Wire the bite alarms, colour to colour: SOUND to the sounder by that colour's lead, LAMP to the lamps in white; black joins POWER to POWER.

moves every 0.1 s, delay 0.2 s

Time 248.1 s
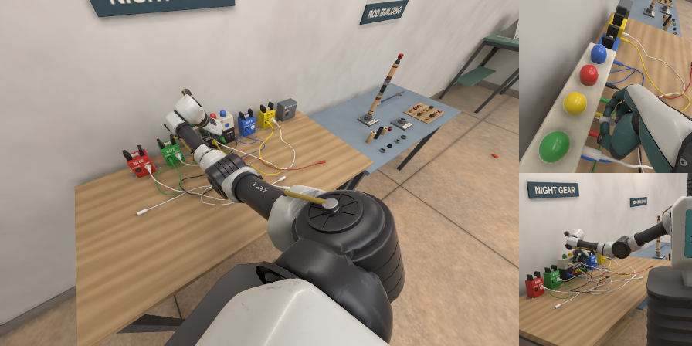C550 R445628413465592520585522548000t517535606i520556608m506545563r490543556l478541551e481588321 E449549

hold
hold
hold
hold
hold
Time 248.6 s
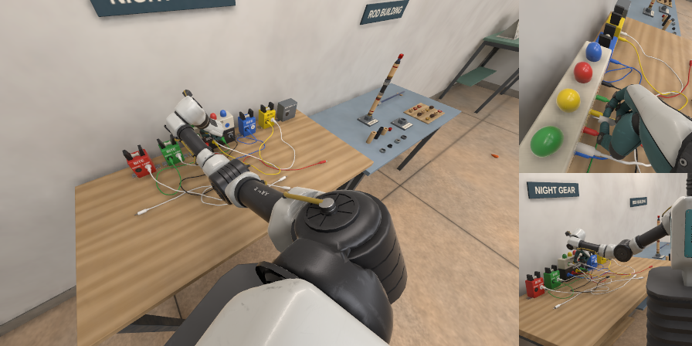C550 R447628410465591520585522548001t517535607i520556608m506545563r490543556l478541551e483592319 E449549

hold
R501497498
hold
hold
R501498498
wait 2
R500498499500502500500
R500499500499503499500
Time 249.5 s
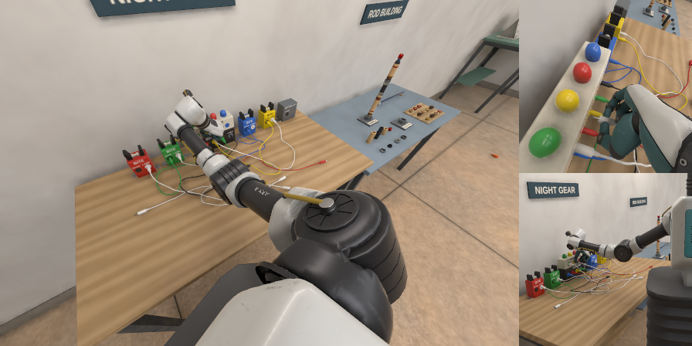C550 R447628410465591520585522548001t517535607i520556608m506545563r490543556l478541551e483592319 E449549

R498499501
R497498503
R496498503500501500500
R496497504
hold
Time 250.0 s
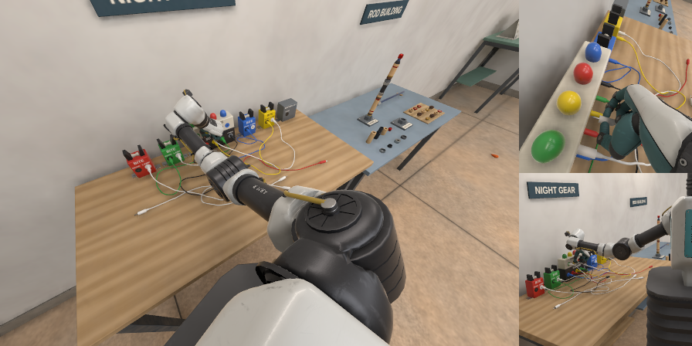C550 R446628411466592520586522545001t517535607i520556608m506545563r490543556l478541551e481589320 E449549

hold
hold
R499498499501502501500t503515492i502486491
R498498500502504502500t504522486i504480485m500500501r500500501
R497499502503504502500t505524484i505478483
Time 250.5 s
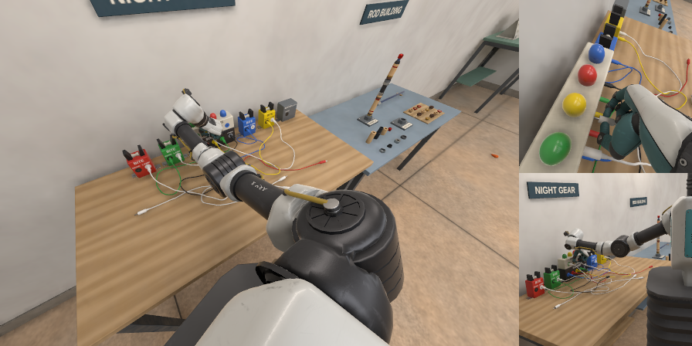C550 R445628412466592520587522545001t517535606i520556608m506545563r490543556l478541551e480586321 E449549

R497499504
R497498506502501501500m500500499r500500499
R497498507
R496497508
R495497509
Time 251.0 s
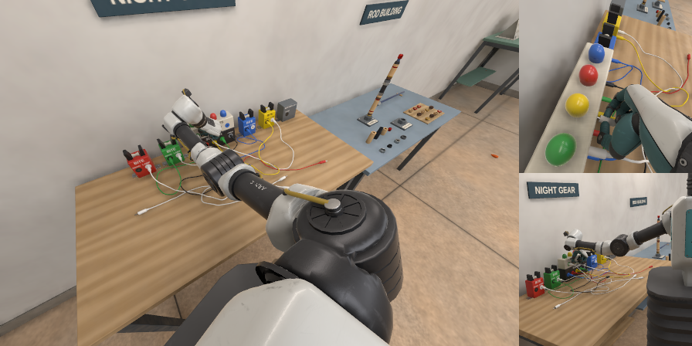C550 R444628414466591524588522542000t517535606i519555608m506545563r490543556l478541551e479585322 E449549

R495497508
R495497507501500501500
hold
hold
R496498505501500500500
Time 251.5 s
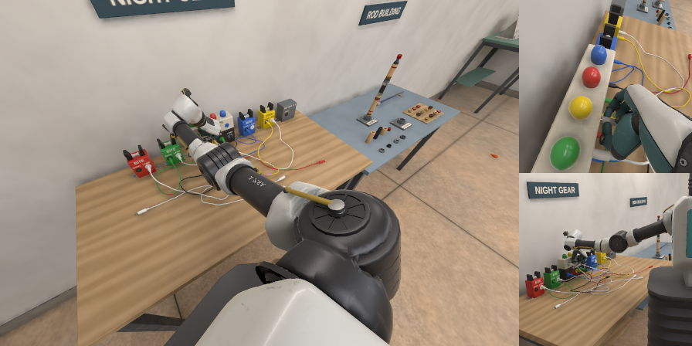C549 R443628416465590525588523541000t513536605i519556608m506545562r490543556l478541551e476580324 E449549

hold
hold
hold
R499498501
R501498498500500501500t506518490i504482489
R502498497t502506497i501493497
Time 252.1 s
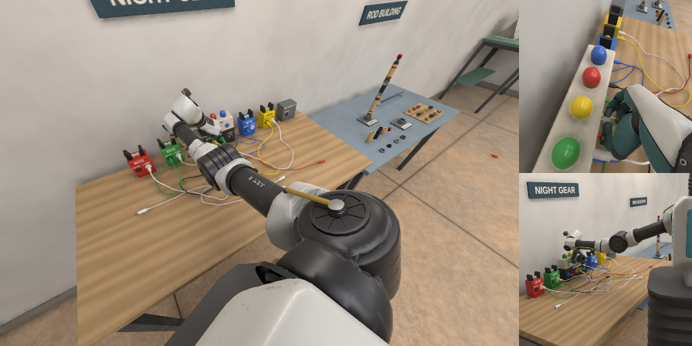C549 R443628416465590525588522541000t513536605i519556608m506545562r490543556l478541551e476581324 E449549

Rt499499500i500501500
Rt499497500i499503500
R500499498t499495500i499504500
Rt502491500i499509499m500499505r500498504l500500503
Rt504493501i499508499m500499506r500499504l500499503
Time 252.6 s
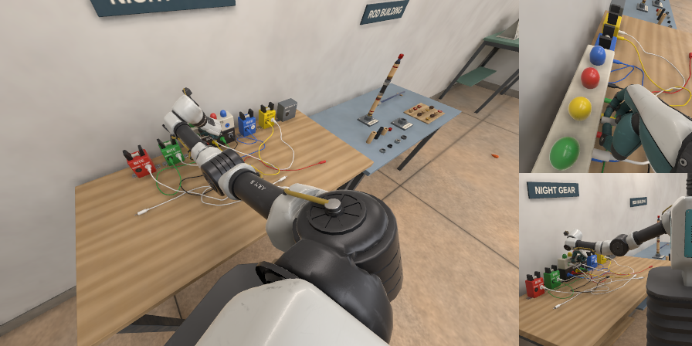C550 R444628414465590526588523541002t513534606i518558608m506545562r490543556l478541551e479585321 E449549

Rt504499501i500505500m500500507r500498507l501498506
Ri500501500m500500506l500499504
Rt501502500m500500505r500500503l500500503
Ri500499500r500500502l500500502
Rm500500502r500500502
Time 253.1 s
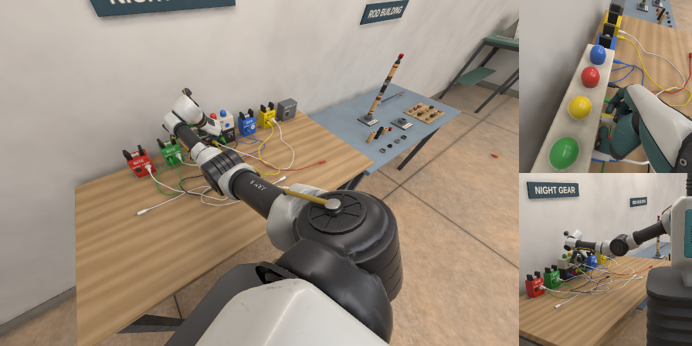C550 R444628414465590525588523541013t516528607i518566608m506544571r490540563l478539557e479585321 E449549

Rm500500502
Rr500500501l501500501
R501498497501497500500m499500502r500500501
R502498496501493500500
R504498494501490500500
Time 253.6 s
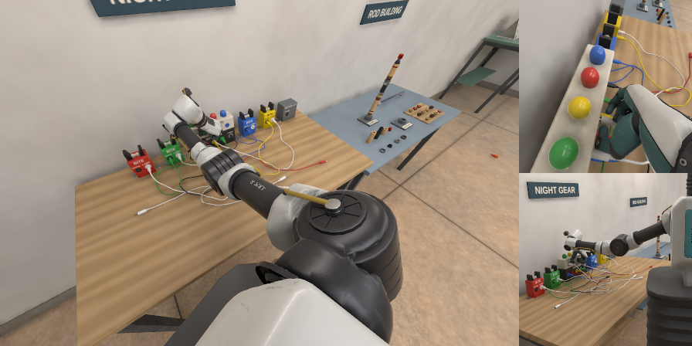C550 R444628414465590525588523541011t517529607i518565608m507543574r490540566l479539559e479585321 E449549

R505498494501490500500
R504498494501492500500
Rm500500499
hold
hold
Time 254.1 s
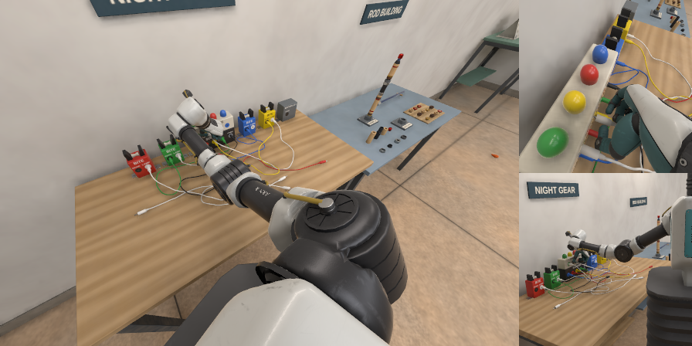C550 R445628412461590522582522553011t517529607i518566608m506543575r490540566l479539559e484592319 E449549

Rt500505500i500495500
R500497498
Ri500495500
Rt501502500i501495500
Ri501495500
Rt500502500i500495500
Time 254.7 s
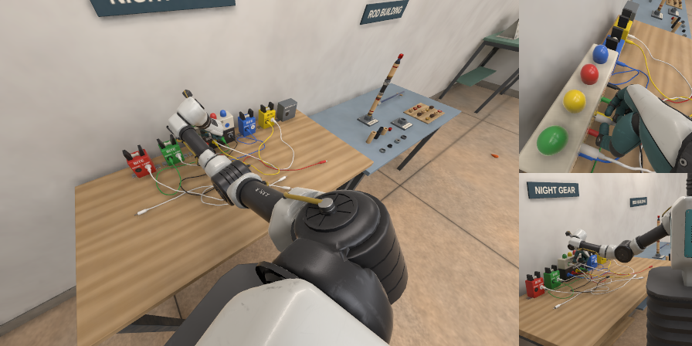C550 R445628412461590521581522554004t517533607i518561608m506543574r490540566l479539559e484593319 E449549

Rt500498499i500499499
Rt501503497i501496497m500500499r500500499l500500499
Rt501508496i502492495m501500497r500500497l500500497
Rt501510495i502490494
Rm500500497r500500497l501501497
Rt501510495i502489494m500500497r500500497
